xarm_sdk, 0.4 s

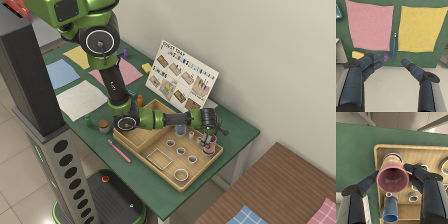R 468 -418 97, 0 0 -100, -98 -18 0, 49, tips 0 -33 145, 12 33 147, -12 33 147. L 571 525 282, 0 0 -100, 5 100 0, 40, tips 0 29 146, 12 -28 146, -12 -28 146. Base. Camera -362 -972 1312, 49 49 -72, 72 -70 0
right.set_servo_cartesian([468.1, -418.4, 96.9, -180.0, -0.1, -79.8])
right.set_gripper_position(330)
right.move_thumb(0.0, -33.2, 145.1)
right.move_index(11.5, 32.7, 146.7)
right.move_middle(-11.5, 33.0, 146.6)
left.set_servo_cartesian([570.8, 524.9, 282.3, -179.8, 0.1, 177.1])
left.set_gripper_position(268)
left.move_thumb(0.0, 29.1, 145.7)
left.move_index(11.5, -27.8, 146.4)
left.move_middle(-11.5, -27.8, 146.4)
base.move(0.0, 0.0, 0.0)

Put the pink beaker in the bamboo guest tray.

right.set_servo_cartesian([467.4, -415.5, 86.3, -180.0, 0.0, -79.8])
right.set_gripper_position(229)
right.move_thumb(0.0, -19.7, 142.3)
right.move_index(11.5, 22.0, 144.7)
right.move_middle(-11.5, 21.1, 144.6)
left.set_servo_cartesian([570.9, 525.0, 282.1, -179.8, 0.1, 177.1])
left.move_thumb(0.0, 29.3, 145.7)
left.move_index(11.5, -27.1, 146.2)
left.move_middle(-11.5, -27.1, 146.2)
base.move(-0.1, 0.1, 0.0)
